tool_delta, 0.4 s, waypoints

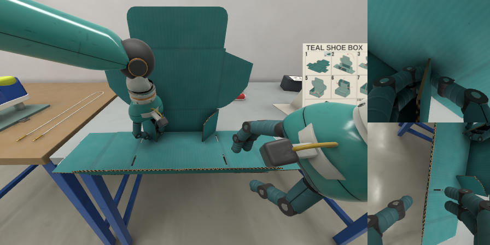R 112 180 158, -25 81 53, -19 -58 79, 46, tips 0 -32 145, 12 31 147, -12 31 147. L -101 260 350, -4 96 27, -77 14 -62, 0, tips 0 8 143, 12 -7 144, -12 -6 145. Base. Head 0 32. Camera 1060, 0 52 85, 100 0 0

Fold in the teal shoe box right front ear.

R475497488501517472501t500500500i500500500m500500500 L505503515499501500501t500492497i500506499m500506497 B500500500
